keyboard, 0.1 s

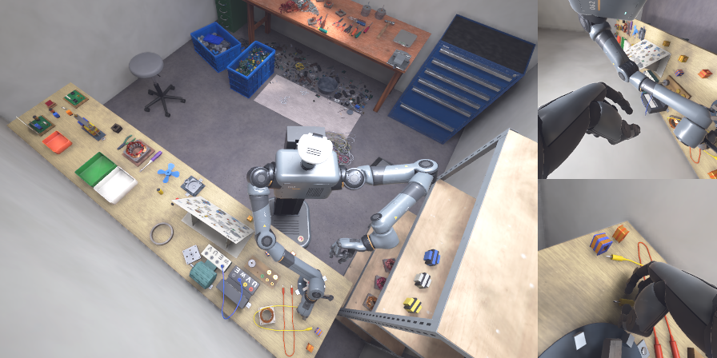R 232 1504 -46, 1 100 7, -46 7 -89, 9, tips 17 29 108, 25 64 109, 6 44 75, -13 40 66. L 315 1082 147, -37 67 -64, 87 1 -49, 8, tips 23 -32 124, 26 -72 125, 6 -40 65, -13 -37 59. Base. Camera 1517, 2 90 43, 100 -2 0

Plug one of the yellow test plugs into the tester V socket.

R> f3
